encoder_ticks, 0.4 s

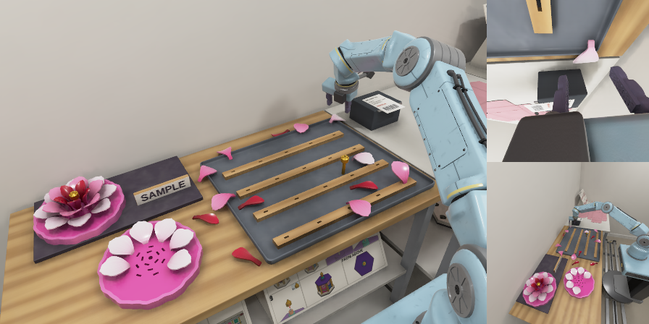R joints 33 64 27 51 -59 67 -129, 728 -319 82, 17 -25 -95, 95 29 9, 58. Torso joints 530. Base. Camera -27 386 615, 74 -32 -59, -45 -89 -8
2425,2779,2354,2631,1375,2812,581,58,530,0,0,2048

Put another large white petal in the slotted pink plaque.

2431,2832,2363,2545,1377,2812,491,58,530,0,0,2048
